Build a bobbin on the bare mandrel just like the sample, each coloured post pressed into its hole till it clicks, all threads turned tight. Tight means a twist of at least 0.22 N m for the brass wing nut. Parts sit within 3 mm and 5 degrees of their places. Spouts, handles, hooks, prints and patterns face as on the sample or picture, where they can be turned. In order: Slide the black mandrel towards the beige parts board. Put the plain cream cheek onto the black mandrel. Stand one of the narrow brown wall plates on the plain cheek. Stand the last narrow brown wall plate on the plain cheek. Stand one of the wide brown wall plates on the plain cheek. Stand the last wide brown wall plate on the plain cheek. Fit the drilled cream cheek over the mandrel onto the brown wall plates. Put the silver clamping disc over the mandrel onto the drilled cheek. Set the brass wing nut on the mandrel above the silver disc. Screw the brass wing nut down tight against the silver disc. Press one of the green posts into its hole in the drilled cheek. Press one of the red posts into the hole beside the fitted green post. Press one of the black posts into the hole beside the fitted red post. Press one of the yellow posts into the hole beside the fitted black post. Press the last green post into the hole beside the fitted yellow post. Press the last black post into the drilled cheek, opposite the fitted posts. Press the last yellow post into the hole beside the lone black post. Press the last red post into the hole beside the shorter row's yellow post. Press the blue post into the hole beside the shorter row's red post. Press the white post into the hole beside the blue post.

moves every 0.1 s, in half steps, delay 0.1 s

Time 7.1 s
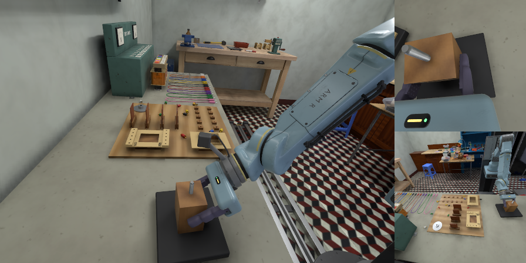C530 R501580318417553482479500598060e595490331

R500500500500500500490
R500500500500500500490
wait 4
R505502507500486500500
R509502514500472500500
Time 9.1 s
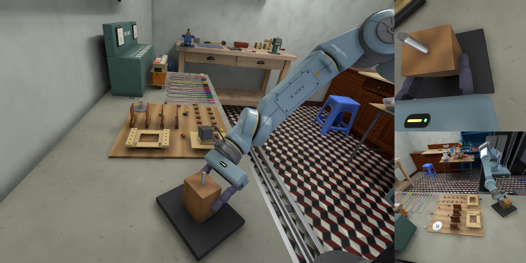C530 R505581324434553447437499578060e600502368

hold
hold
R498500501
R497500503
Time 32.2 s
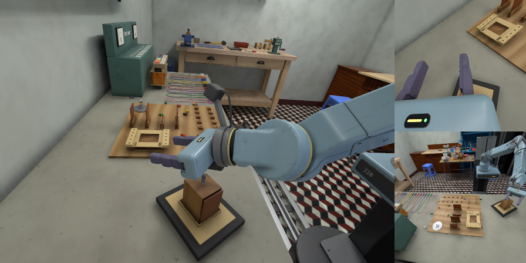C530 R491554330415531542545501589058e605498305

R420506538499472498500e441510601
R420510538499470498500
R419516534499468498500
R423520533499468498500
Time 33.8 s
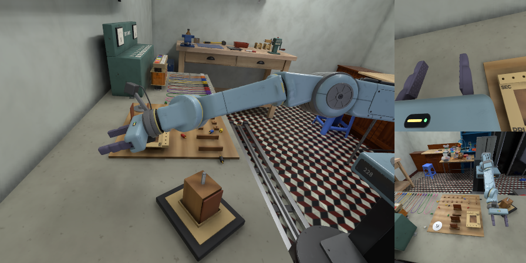C530 R452566349407534490489501599058e579532359

B500468500
B500457500
B500450500
B500444500
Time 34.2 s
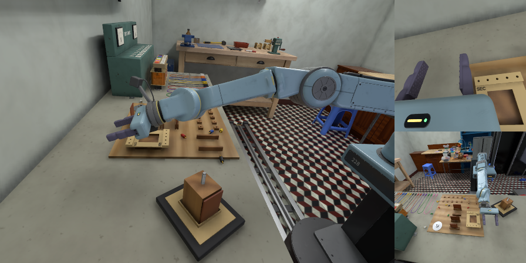C530 R451567364407534490489501599058e578532372

B500440500
B500438500
B500439500
R500500500 B500442500
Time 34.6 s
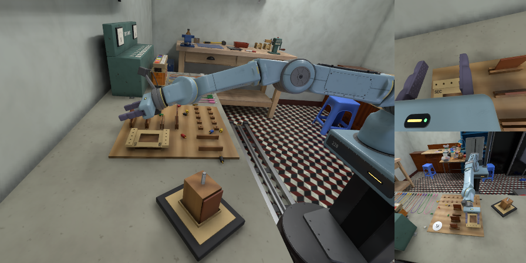C530 R449566391407534490489501599058e576532398

B500450500
B500457500
B500466500
B500476500
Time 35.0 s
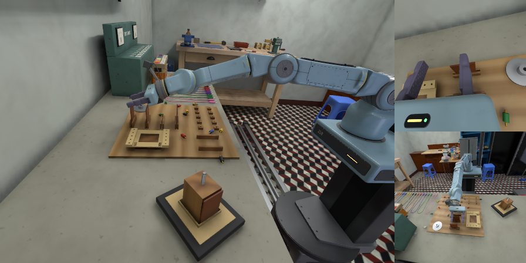C530 R447567413407534490489501599058e574532421

B500488500
hold
hold
hold
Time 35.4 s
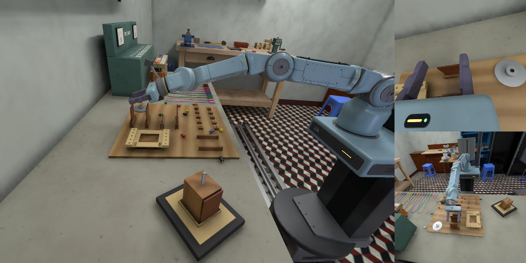C530 R446567417407534490489501599058e574532428

hold
hold
R500502500
R496512501
R493524503
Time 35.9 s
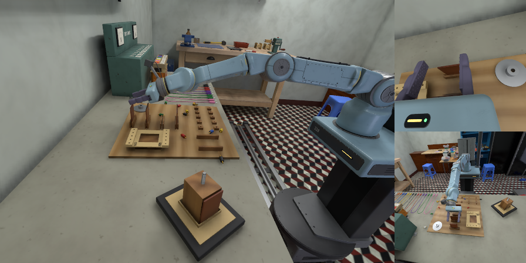C530 R446567417407534490489501599058e574532428

R494530500
R497522499
R499510496
R500504494
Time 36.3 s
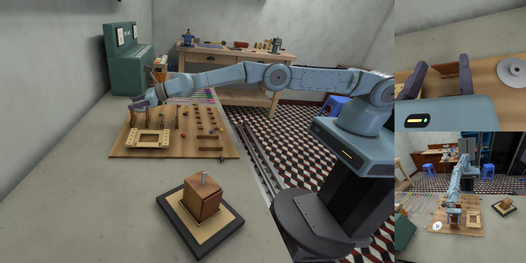C530 R445572417407534490489501599058e573540426

hold
hold
R500500500
R500500500500500500460
R500500500500500500460
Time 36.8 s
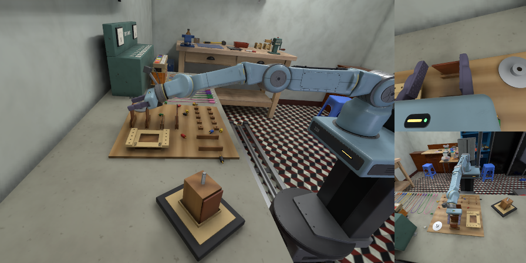C530 R445572417407534490489501599058e573541426

R500500500500500500460
R500500500500500500460
R500500500500500500490
R500500500500500500490
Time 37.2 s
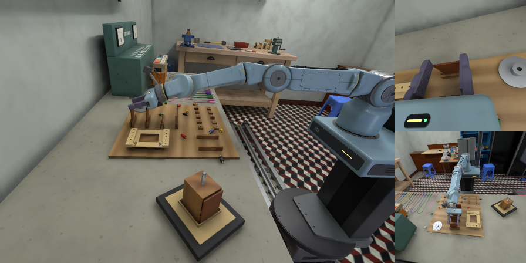C530 R445572417407534490489501599048e573541426

R500500500500500500490
hold
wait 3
R500476500
R502454499
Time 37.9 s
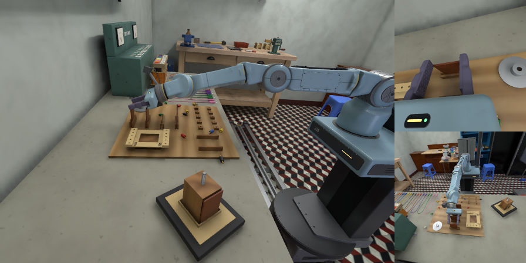C530 R445572417407535490489501599048e573541426

R508448493497502503500
R514458486495504504500
R525470476491506505500
R536482465488508509500e511430519
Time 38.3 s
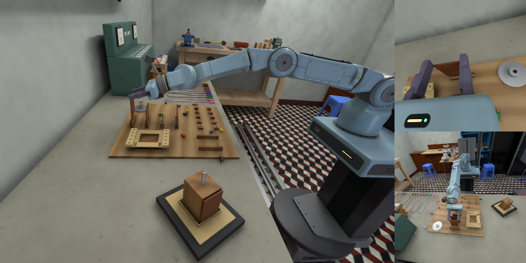C530 R448562414406532491491503600048e574527427

R540490459487510511500e512444521
R551486447485518512500e514444497
R565482433483528511500
R573482426484534508500e516448456
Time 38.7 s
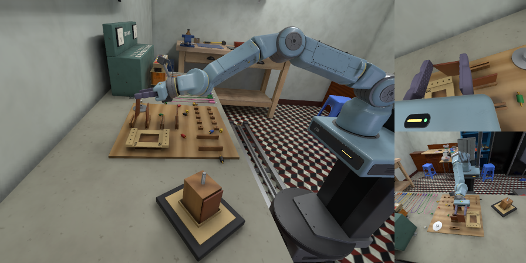C530 R458558404403523498502514599048e577513429

R574484430489540504500e514464450
R575486432492544501500
R578486428497544497500
R578486428500546494500
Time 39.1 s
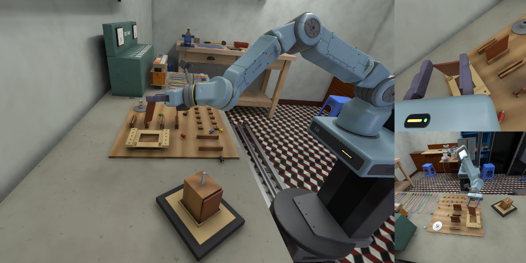C530 R475555388406521525530522593048e581504418

R580488428502548489500
R582486427505548483500
R582486427508544480500
R576488429509540478500
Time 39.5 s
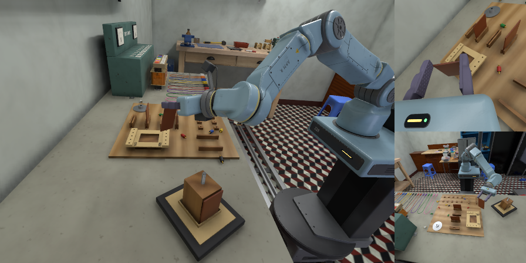C530 R493552373423529556562515577048e585502398

R563490440509532479500
R546494457507522485500
R527496475503512490500
R509498490500504496500
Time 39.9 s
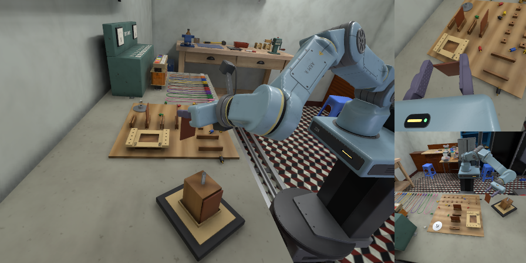C530 R505550361440535572577501563048e590508382

hold
hold
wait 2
B500502500
B500511500
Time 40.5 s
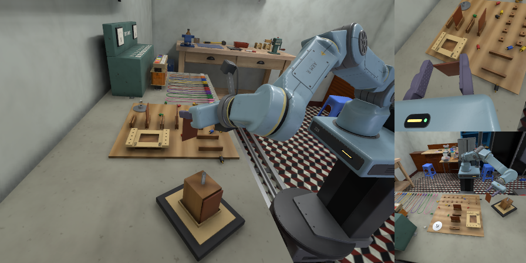C530 R506550361441535573578500563048e590509380

B500525500
B500539500
B500548500
B500549500
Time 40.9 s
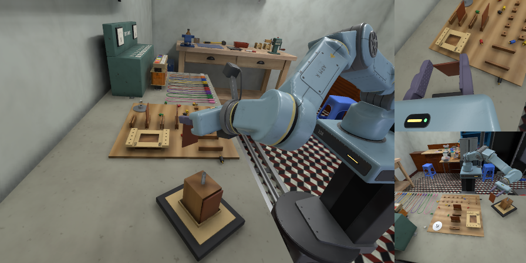C530 R506550351441536573578500563048e591509370

R500500500 B500544500
B500534500
B500518500
hold
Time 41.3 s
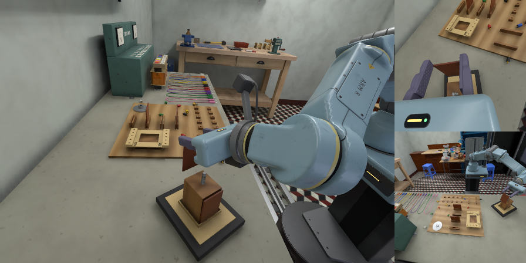C530 R508550331441535573578500563048e592509351

hold
hold
hold
hold
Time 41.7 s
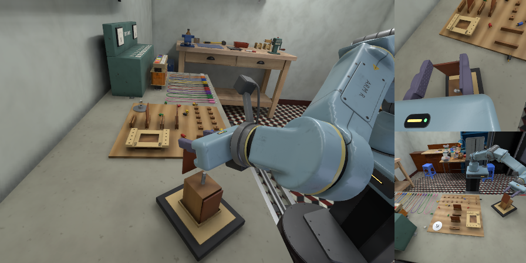C530 R508550331441535573578500563048e592509350

R500520500
R500542500
R500548500
R500540500
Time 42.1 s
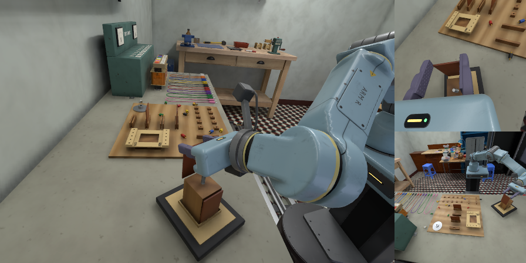C530 R508554331441535573578500563048e592511350

R500522500
R500508500
hold
hold
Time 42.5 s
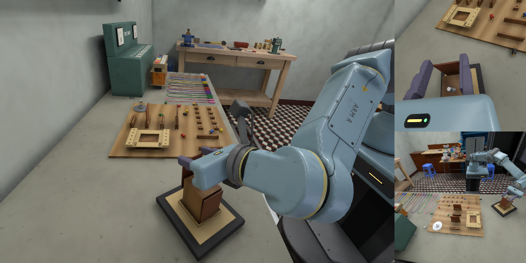C530 R508560331441535573578500563048e591514349

R502516495497500499500
R507532491495500498500
R505534492497500497500
R503526497
